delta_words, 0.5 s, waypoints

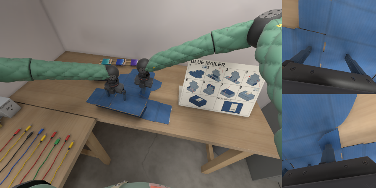R 19 620 573, 0 100 -1, 95 0 -31, 0. L -166 642 544, 0 100 0, 95 0 -30, 110. Base. Head 2 48. Camera 656, 0 75 66, 100 0 0

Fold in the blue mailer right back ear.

R left 10 up 14 near 52 tipaway 0 open 86 L down 16 near 1 tipaway 0 open 1 B500500500 E501500
